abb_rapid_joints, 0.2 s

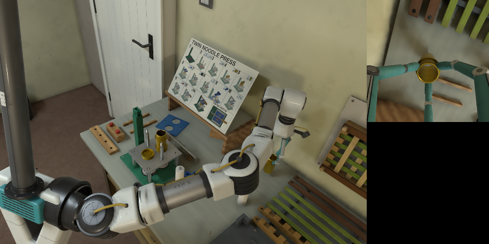R joints 131 58 -112 58 101 -96 -143, 675 -626 109, 0 0 -100, -78 63 0, 35, tips 0 -24 199, 21 12 199, -20 13 199. Torso joints 152. Base. Camera -184 -520 929, 73 25 -64, 35 -93 4
MoveAbsJ [130.9,57.5,-112.2,57.7,101.1,-95.7,-142.6], vmax, fine, tool0;
g_MoveTo 35.2;
Set_thumb [0.0,-23.8,198.5];
Set_index [21.1,12.5,199.2];
Set_middle [-19.8,13.0,199.3];
Set_torso [152.3];
Set_base [0.0,0.0,0.0];

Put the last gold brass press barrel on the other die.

MoveAbsJ [138.2,65.2,-112.2,77.1,100.7,-99.8,-128.8], vmax, fine, tool0;
g_MoveTo 20.5;
Set_thumb [0.0,0.5,190.5];
Set_index [-9.5,-5.5,186.4];
Set_middle [10.4,-6.1,185.7];
Set_torso [154.6];
Set_base [0.1,0.0,0.0];
